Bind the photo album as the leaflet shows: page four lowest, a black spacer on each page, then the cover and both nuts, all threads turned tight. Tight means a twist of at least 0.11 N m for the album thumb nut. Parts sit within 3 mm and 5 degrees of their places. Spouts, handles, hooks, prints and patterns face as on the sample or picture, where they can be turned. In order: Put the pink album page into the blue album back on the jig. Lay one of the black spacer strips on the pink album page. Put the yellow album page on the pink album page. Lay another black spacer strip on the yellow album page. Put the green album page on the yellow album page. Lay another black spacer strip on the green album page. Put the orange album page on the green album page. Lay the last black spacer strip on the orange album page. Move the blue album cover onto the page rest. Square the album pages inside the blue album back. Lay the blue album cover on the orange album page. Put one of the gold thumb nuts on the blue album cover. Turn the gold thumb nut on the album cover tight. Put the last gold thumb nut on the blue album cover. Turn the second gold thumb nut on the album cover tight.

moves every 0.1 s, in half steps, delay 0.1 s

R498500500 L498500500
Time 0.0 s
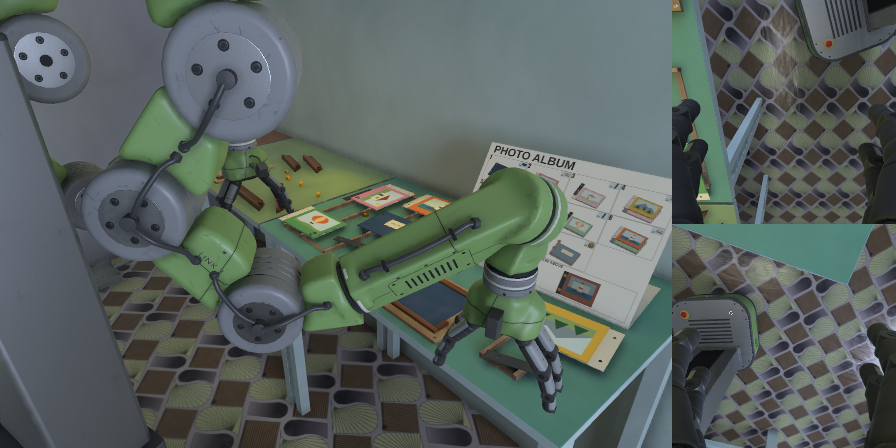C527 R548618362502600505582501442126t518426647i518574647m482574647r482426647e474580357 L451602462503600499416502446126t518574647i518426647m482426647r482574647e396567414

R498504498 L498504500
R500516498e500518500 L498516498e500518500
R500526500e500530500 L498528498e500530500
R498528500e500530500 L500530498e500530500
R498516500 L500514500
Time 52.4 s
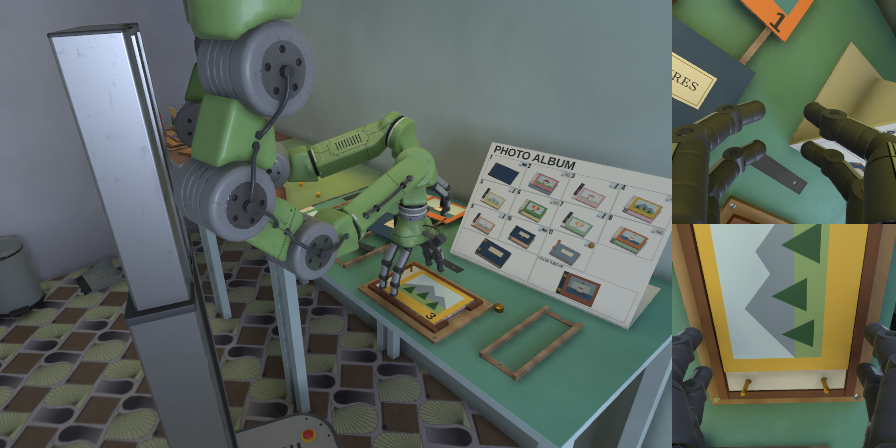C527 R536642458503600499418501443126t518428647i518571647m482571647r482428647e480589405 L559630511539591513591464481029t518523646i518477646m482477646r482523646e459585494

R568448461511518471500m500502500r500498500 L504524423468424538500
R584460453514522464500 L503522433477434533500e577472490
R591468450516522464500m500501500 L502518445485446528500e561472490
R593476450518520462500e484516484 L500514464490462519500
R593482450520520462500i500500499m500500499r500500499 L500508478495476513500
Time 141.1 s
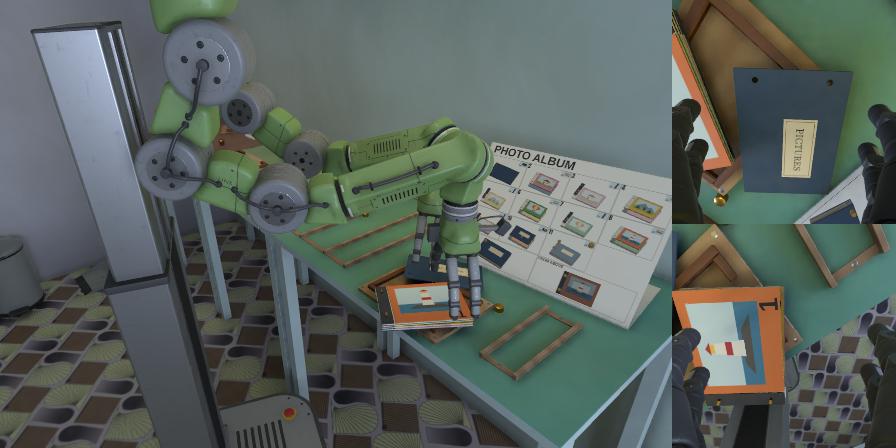C527 R549625421500600500502500400126t518426647i518574647m482574646r482426647e472574419 L547634474489599492526511596126t518574646i518426647m482426647r482574647e479582499

hold
L496498504
R498498502
hold
hold
L496506500
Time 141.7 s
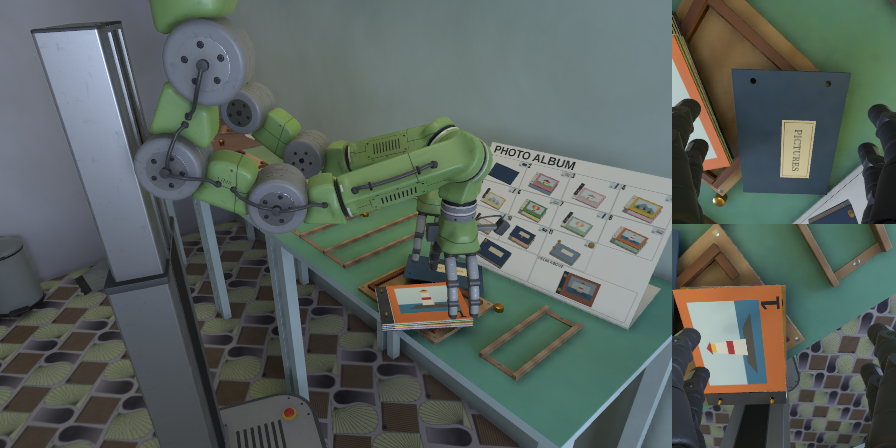C527 R548625422500600500502500400126t518426647i518574647m482574646r482426647e472574419 L546634475489599492526511596126t518574646i518426647m482426647r482574647e479582500

L496514500
L496530500502500500500
L498546502
L498550502
L498544502
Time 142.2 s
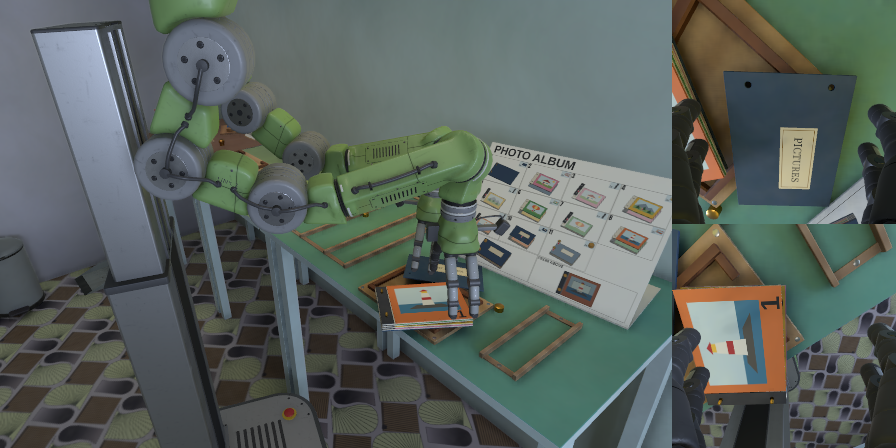C527 R548625422500600500502500400126t518426647i518574647m482574646r482426647e472574419 L546640475489599493526510596126t518574646i518426647m482426647r482574647e479583500

L496532502
L498518502
L498508502
L498504500
hold
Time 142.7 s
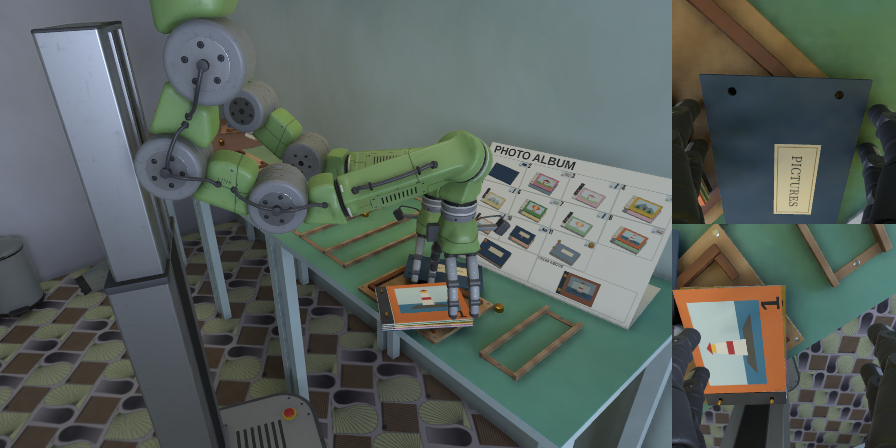C527 R548625422500600500502500400126t518426647i518574647m482574646r482426647e472574419 L546648475489599493526510596126t518574646i518426647m482426647r482574647e479584500

hold
Lt500498500i500501500m500501500r500499500
L496498502t500494500i500505500m500505500r500495500
hold
Lt500495500i500504499m500504499r500496499
Lt500501500i500499500m500499500r500501500
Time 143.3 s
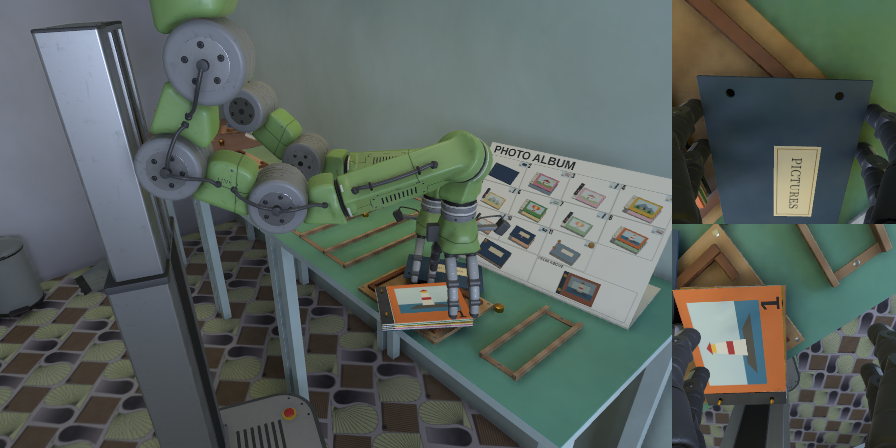C527 R548625422500600500502500400126t518426647i518574647m482574646r482426647e472574419 L546649475489599493526510596123t518569646i518430647m482430647r482570647e478584500

Lt500496502i500507502m500507502r500493502
Lt500491503i500515504m500515504r500485504
Lt500487503i500520504m500520504r500480504
hold
Lm500518504
Li500518504
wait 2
L494498503
L490498503
L486498505
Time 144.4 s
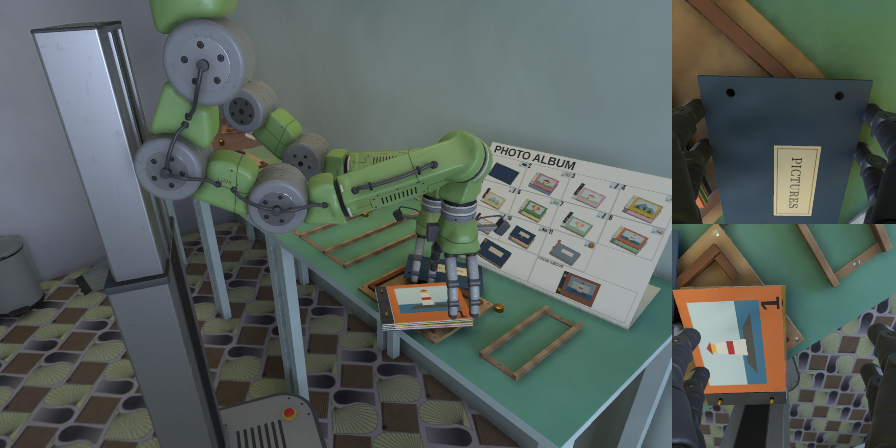C527 R548625422500600500502500400126t518426647i518574647m482574646r482426647e472574419 L546648475489599493526510596120t518568647i518432647m482432647r482568647e478584500

L481496506
L479496508
L479494506
L475492509
L471486511502502498500
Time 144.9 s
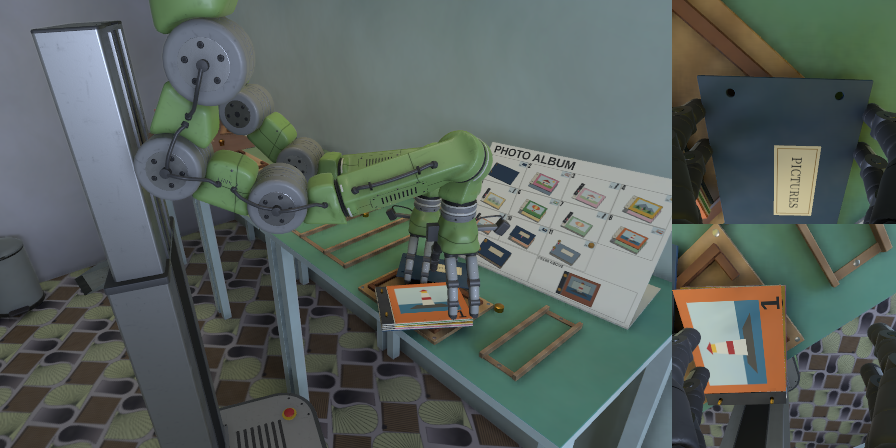C527 R548625422500600500502500400126t518426647i518574647m482574646r482426647e472574419 L542648476489599493526510596120t518568647i518432647m482432647r482568647e474587501

L466468518504502496500
L461450526503504494500
R496500504 L452446543503510492500
R495502511 L446456560503520492500
R492504521 L445476572503530494500
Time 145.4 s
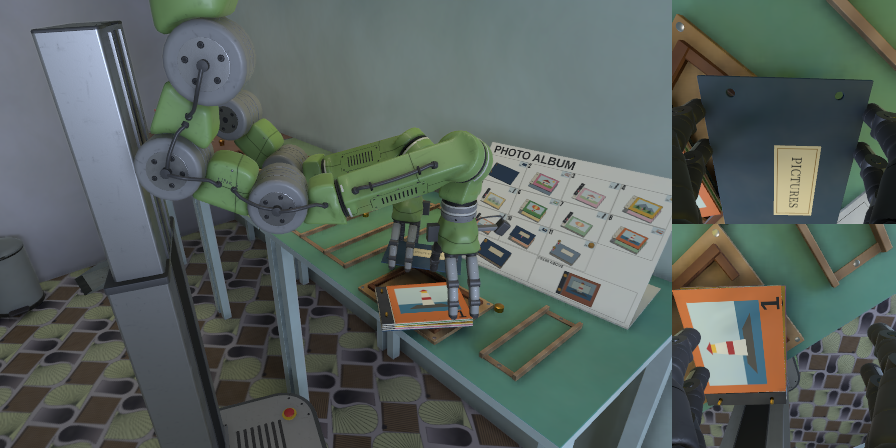C527 R548626422500600500502500400126t518426647i518574647m482574646r482426647e472574419 L533639482494600495530506595120t518568647i518432647m482432647r482568647e463592504

R491508531500498500500 L448492580504536496500
R490514541 L450500584502540498500
R491518545 L453502585502540498500
R489524547 L451504586502540498500
R488526543500498500500 L450504582504540498500
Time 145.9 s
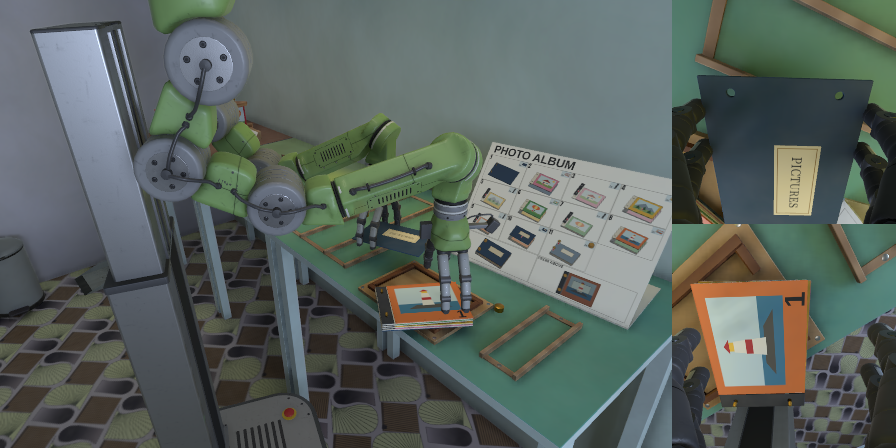C527 R546629430500600500503500400126t518426647i518574647m482574646r482426647e470576421 L520636502498600498558503582120t518568647i518432647m482432647r482568647e448596511

R491526533 L454502577504538498500
R494526523 L459502569504534498500
R495520513 L469502551502524498500
R496512504 L479500532502514500500
R498506500 L489500513502508500500
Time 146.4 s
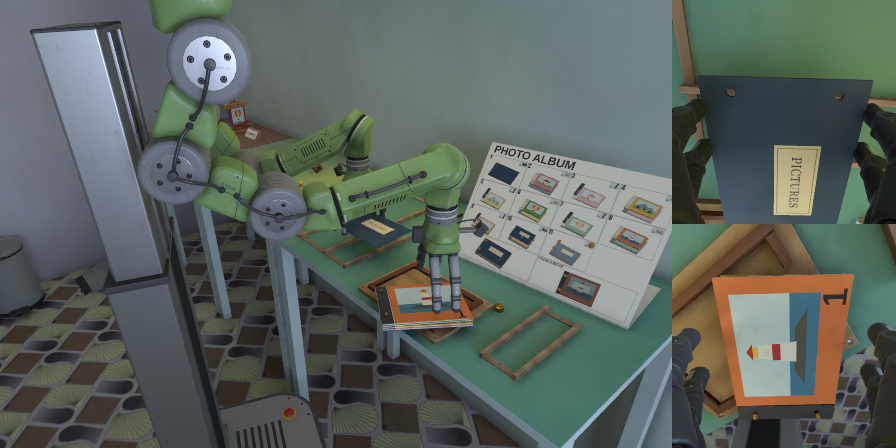C527 R545635438500600500504500400126t518426647i518574647m482574646r482426647e470579422 L509637520500600500580500561120t518568647i518432647m482432647r482568647e435596514

hold
hold
L498498500
hold
R496504498
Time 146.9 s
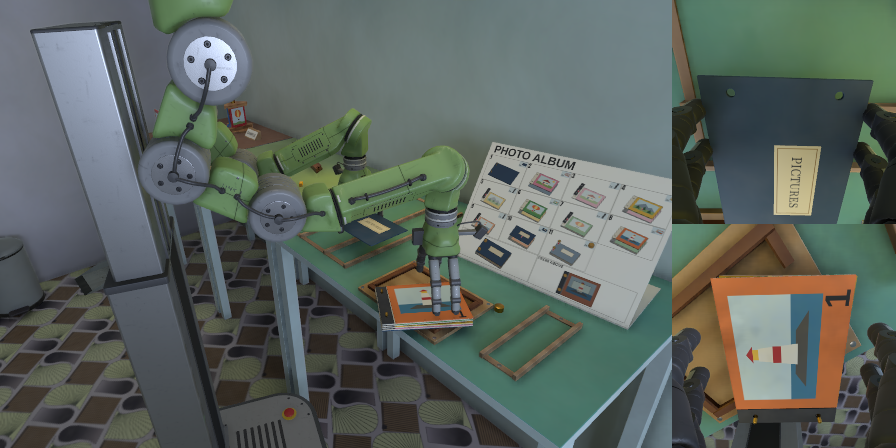C527 R545636438500600500504500400126t518426647i518574647m482574646r482426647e469580422 L508637522500600500582500558120t518568647i518432647m482432647r482568647e434596514

R494510499
R492518499500502500500
R492524497
R494524497
R498518498
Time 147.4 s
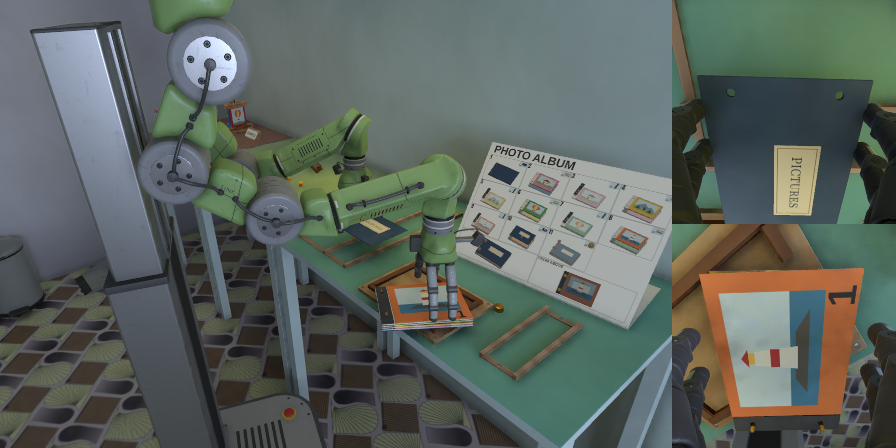C527 R543641437500600500503500400126t518426647i518574647m482574646r482426647e468581422 L508637522500600500582500558120t518568647i518432647m482432647r482568647e434596514

R498514500
R498512500
R498512500
R498512500
R498510500
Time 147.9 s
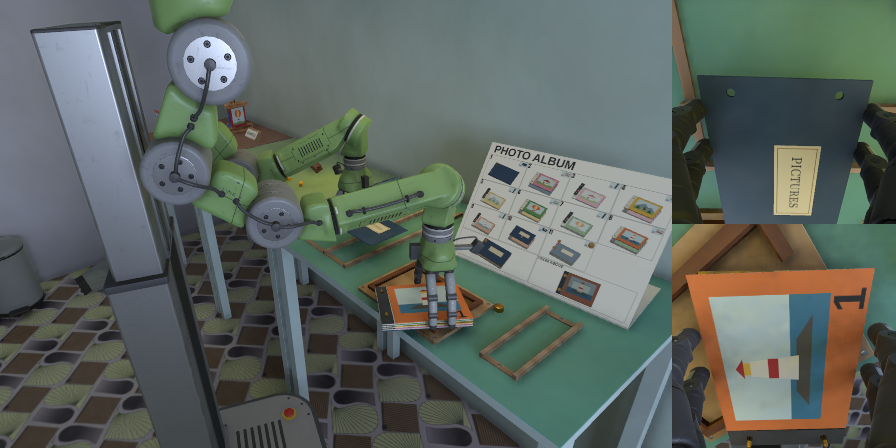C527 R544644437500600500503500400126t518426647i518574647m482574646r482426647e468583422 L508637522500600500582500558120t518568647i518432647m482432647r482568647e434596514

R496508500
hold
R498500498
hold
Rt500506500i500495500m500494500r500505500
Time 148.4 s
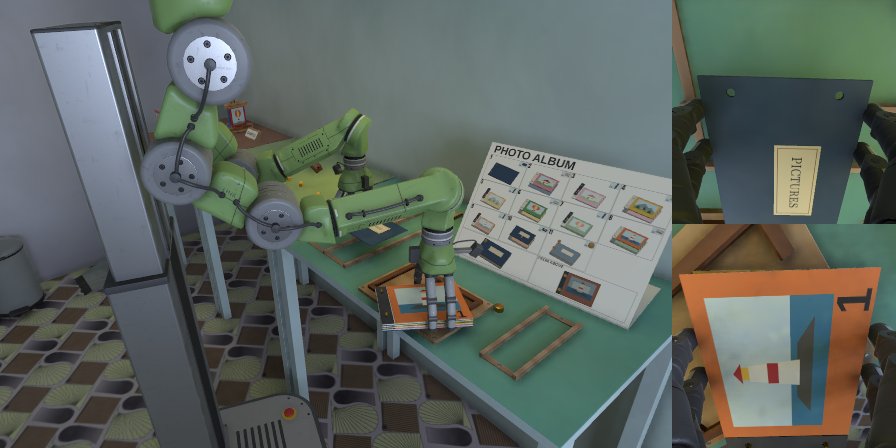C527 R543646437500600500503500400126t518426647i518574647m482574646r482426647e468583422 L508637522500600500582500558120t518568647i518432647m482432647r482568647e434596514

hold
Rm500495500r500505500
Rt500498500i500502500m500501500r500504500
Rt500503501i500493502m500492502r500506502
Rt500509503i500485504m500485504r500513504
Rt500514503i500479504m500478504r500519504
Ri500481504m500480504r500520504
hold
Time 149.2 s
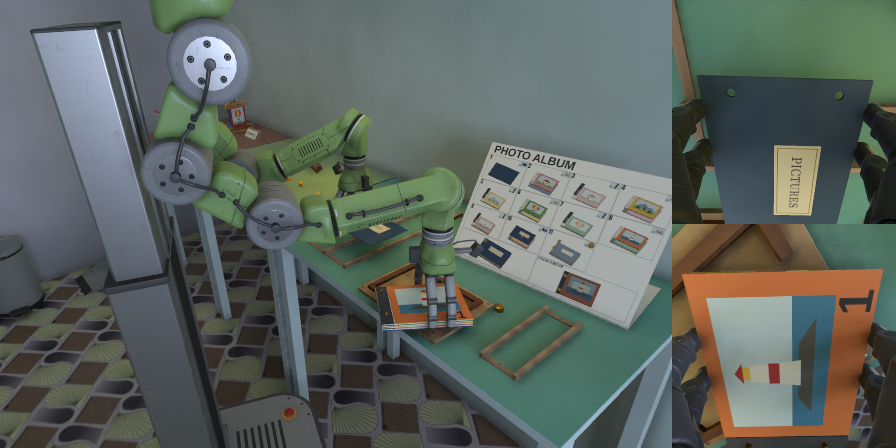C527 R543646437500600500503500400120t518432647i518569647m482568647r482432647e468583422 L508637522500600500582500558120t518568647i518432647m482432647r482568647e434596514

hold
R498500504500502500500
R501500506500506500500
R503498512500510500500
R506498515500516500500
R508498521500522500500
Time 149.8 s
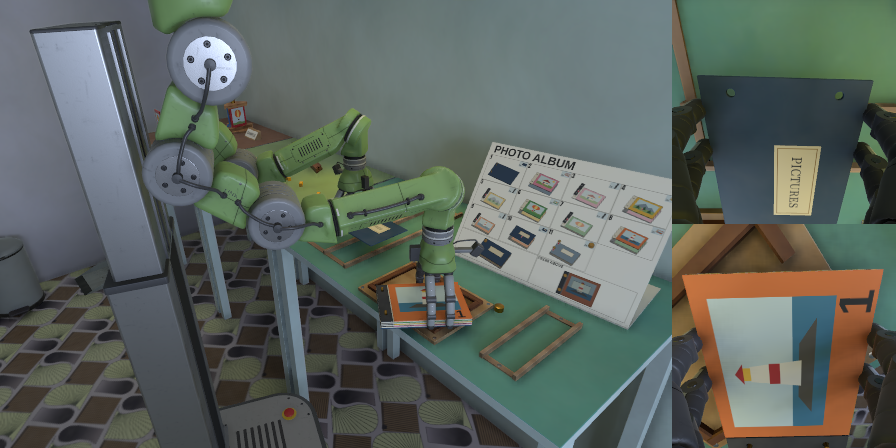C527 R544646439500600500498500400120t518432647i518569647m482568647r482433647e469583422 L508637522500600500582500558120t518568647i518432647m482432647r482568647e434596514

R508500523500528500500
R506500521500530500500
R504498520500530500500
R504498516500528500500
R503500514500528500500
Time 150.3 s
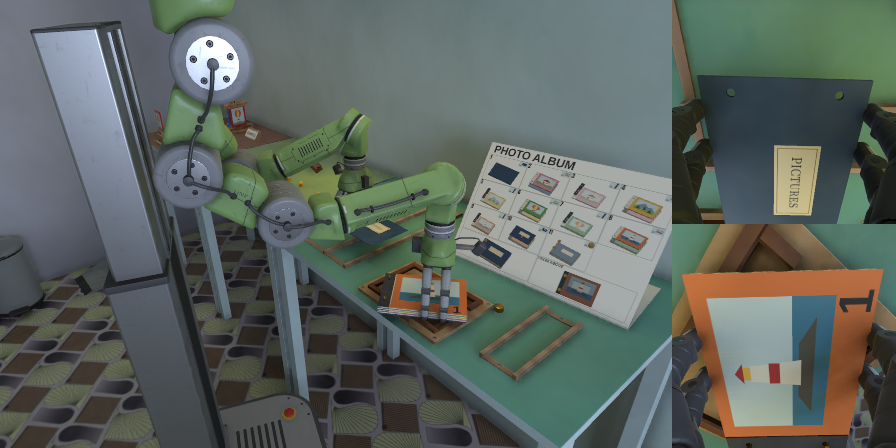C527 R546646444499600500473500404120t518432647i518569647m482568647r482433647e472584423 L508637522500600500582500558120t518568647i518432647m482432647r482568647e434596514

R503500512500530498500
R503500510500530498500
R501498506500528500500
R498498502500528500500
R498500500500530500500
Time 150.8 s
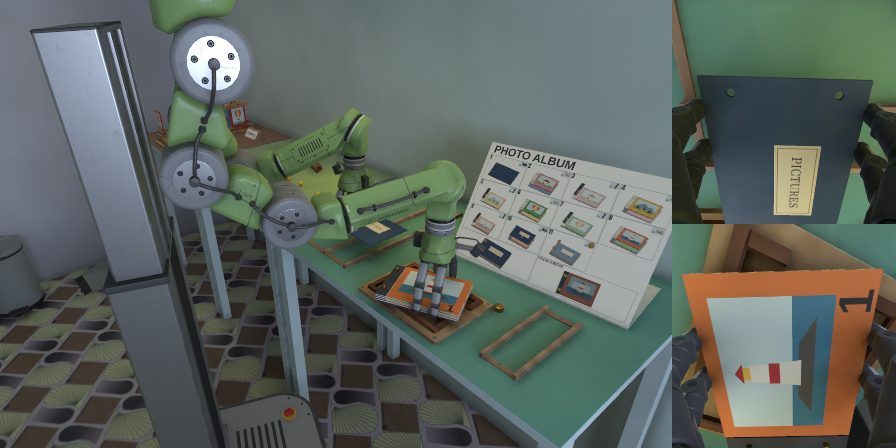C527 R547646447500600500450500413120t518432647i518569647m482568647r482433647e473585424 L508637522500600500582500558120t518568647i518432647m482432647r482568647e434596514

R496500498500530500500 Li500517504r500481504
R494498497500530500500
R493498495500528500500
R496498496500526500500
R496500496500522500500
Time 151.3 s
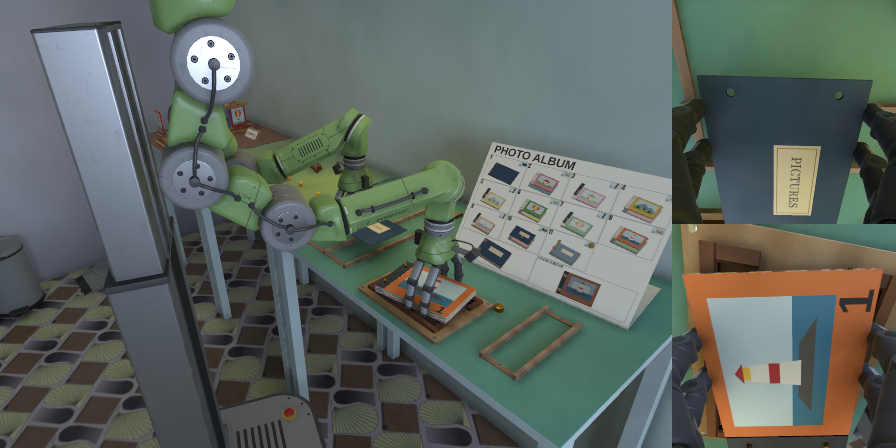C527 R546646446500600500429500429120t518432647i518568647m482568647r482433647e472586424 L508637522500600500582500558120t518568647i518432647m482432647r482568647e434596514

R496500498500516500500
R496498498500508500500
R498498498500504500500
hold
hold
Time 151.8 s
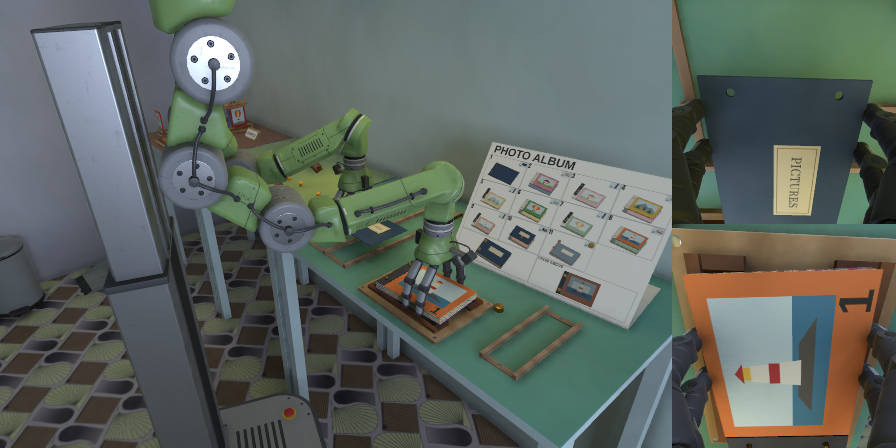C527 R546646446500600500423500437120t518432647i518568647m482568647r482433647e472586424 L508637522500600500582500558120t518568647i518432648m482432647r482568647e434596514

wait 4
R500500498
Rm500480504r500518504
hold
hold
R498498498498502500500
hold
R498500500498504498500
R496500500498506496500
